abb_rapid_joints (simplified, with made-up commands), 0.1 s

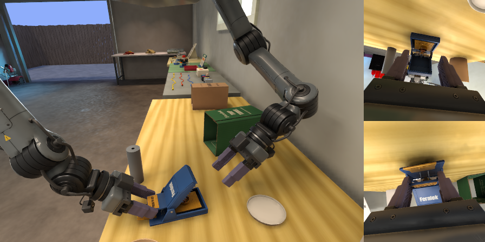R joints -54 28 -14 91 -12 19 -7, 82 -213 36, 58 51 -63, -66 75 0, 53. L joints 30 6 -66 59 -75 -10 -17, 238 -76 93, -54 -47 -69, 66 -75 0, 60. Torso joints 753. Base. Camera 343 -511 447, -43 81 -40, 89 46 -3
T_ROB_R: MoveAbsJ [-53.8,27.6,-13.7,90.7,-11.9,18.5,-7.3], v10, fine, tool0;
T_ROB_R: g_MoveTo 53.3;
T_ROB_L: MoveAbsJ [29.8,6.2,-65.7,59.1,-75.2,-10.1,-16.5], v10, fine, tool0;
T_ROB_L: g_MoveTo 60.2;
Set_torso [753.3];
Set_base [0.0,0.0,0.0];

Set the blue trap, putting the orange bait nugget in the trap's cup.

T_ROB_R: MoveAbsJ [-53.9,27.6,-13.7,91.0,-11.7,17.2,-7.3], v20, fine, tool0;
T_ROB_R: g_MoveTo 74.2;
T_ROB_L: MoveAbsJ [29.8,6.2,-65.7,59.0,-75.2,-10.1,-16.6], v10, fine, tool0;
Set_base [0.0,0.1,0.0];
